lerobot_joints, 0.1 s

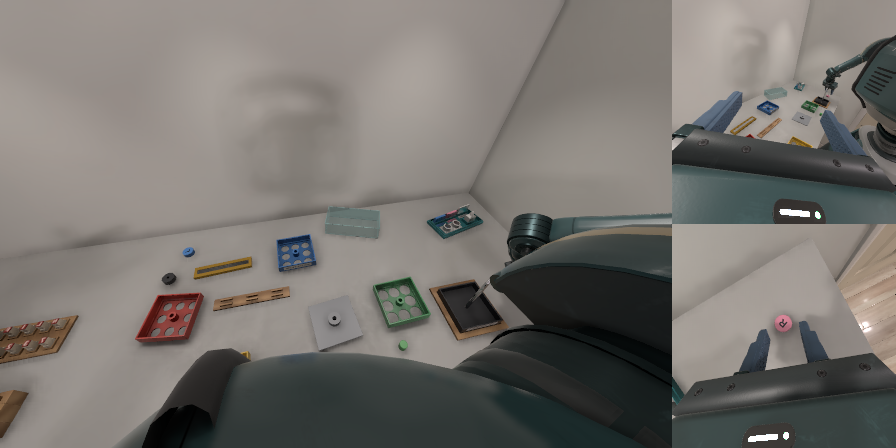R joints 59 108 -99 124 -127 78 148, 157 -564 52, -25 -47 -85, -88 48 -1, 42. L joints -9 42 47 115 -46 90 -53, 318 331 331, 32 -95 -7, -95 -32 -7, 110. Torso joints 383. Base. Head -25 45. Camera 103 -34 534, 64 -30 -71, -42 -91 0
{"right_j1.pos": 58.8, "right_j2.pos": 108.2, "right_j3.pos": -99.4, "right_j4.pos": 123.8, "right_j5.pos": -126.7, "right_j6.pos": 78.1, "right_j7.pos": 147.9, "right_grip.pos": 38, "left_j1.pos": -9.3, "left_j2.pos": 42.4, "left_j3.pos": 47.2, "left_j4.pos": 115.1, "left_j5.pos": -46.2, "left_j6.pos": 90.4, "left_j7.pos": -53.0, "left_grip.pos": 100, "t1.pos": 383.5, "forward.pos": 0.0, "left.pos": 0.0, "turn_left.pos": 0.0, "pan.pos": -25.0, "tilt.pos": 44.9}

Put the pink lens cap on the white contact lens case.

{"right_j1.pos": 57.6, "right_j2.pos": 106.4, "right_j3.pos": -101.7, "right_j4.pos": 120.4, "right_j5.pos": -128.1, "right_j6.pos": 74.4, "right_j7.pos": 148.6, "right_grip.pos": 38, "left_j1.pos": -9.3, "left_j2.pos": 42.4, "left_j3.pos": 47.2, "left_j4.pos": 115.1, "left_j5.pos": -46.2, "left_j6.pos": 90.4, "left_j7.pos": -53.0, "left_grip.pos": 100, "t1.pos": 383.4, "forward.pos": 0.0, "left.pos": 0.0, "turn_left.pos": 0.0, "pan.pos": -25.0, "tilt.pos": 44.9}
